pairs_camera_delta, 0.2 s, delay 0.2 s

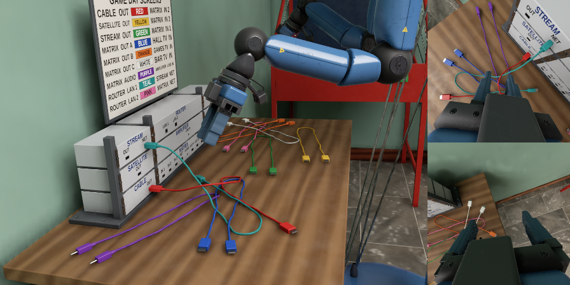R 240 -344 1687, -46 73 51, 47 -29 84, 94. L -14 -12 953, -43 90 10, -35 -26 90, 32. Base. Camera 446, -6 -95 -30

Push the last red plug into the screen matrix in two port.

R: position x=+0 y=+0 z=+0 | L: position x=+43 y=+8 z=-25 rotation rx=-1.5 ry=-25.9 rz=-8.6 | base forward=+0 left=+0 turn_left=+0.0
